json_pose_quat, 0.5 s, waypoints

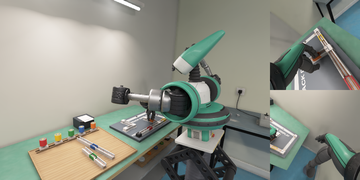R 329 -400 1266, 0 0 -100, 100 0 0, 96, tips 15 -12 123, 21 106 124, 4 106 125, -13 107 122, -28 104 102. L 398 -99 871, 0 1 -100, 0 100 1, 29, tips 14 -25 124, 24 -69 126, 7 -69 126, -10 -41 65, -22 -40 58. Base. Camera -231 833 1351, 64 -74 -21, -75 -66 3
{"right": {"position": [0.329, -0.400, 1.266], "rotation": [0.002, -0.706, -0.708, -0.001], "gripper": 0.096, "thumb": [0.015, -0.012, 0.123], "index": [0.021, 0.106, 0.124], "middle": [0.004, 0.106, 0.125], "ring": [-0.013, 0.107, 0.122], "little": [-0.028, 0.104, 0.102]}, "left": {"position": [0.398, -0.099, 0.871], "rotation": [0.002, 0.002, -1.000, -0.005], "gripper": 0.029, "thumb": [0.014, -0.025, 0.124], "index": [0.024, -0.069, 0.126], "middle": [0.007, -0.069, 0.126], "ring": [-0.010, -0.041, 0.065], "little": [-0.022, -0.040, 0.058]}, "base": [0.000, 0.000, 0.000]}

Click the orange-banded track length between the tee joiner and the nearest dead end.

{"left": {"position": [0.398, -0.095, 0.844], "rotation": [0.001, 0.002, -1.000, -0.003], "gripper": 0.028, "thumb": [0.015, -0.026, 0.124], "middle": [0.006, -0.069, 0.125], "ring": [-0.010, -0.040, 0.066], "little": [-0.021, -0.039, 0.059]}}
